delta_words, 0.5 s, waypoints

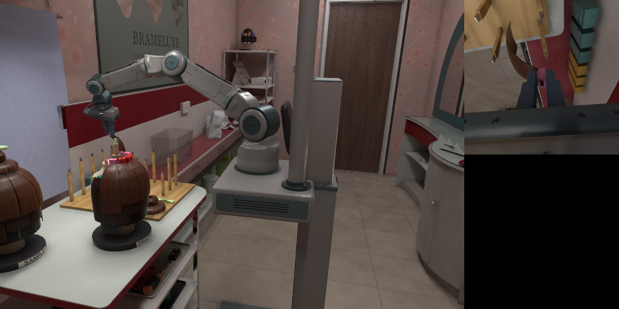R -527 320 1472, 3 94 34, -95 -8 31, 12. Base. Camera 1355, 0 27 96, 100 -2 0

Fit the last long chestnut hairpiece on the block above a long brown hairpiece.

R right 43 up 106 near 160 tipnear 1 cw 31 tipright 2 close 5 B500500500
